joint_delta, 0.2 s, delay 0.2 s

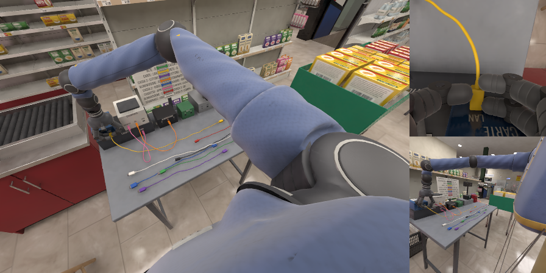R joints 94 10 -111 74 -67 6 71, 890 56 111, 7 5 -100, 9 99 5, 7, tips 0 -17 158, 15 10 159, -15 15 160. Torso joints 848. Base. Head -36 50. Camera 118 -49 779, 52 -38 -77, -59 -81 0

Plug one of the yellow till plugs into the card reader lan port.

R501502503505498499503523t500487501i500515500m500513499 B500500500
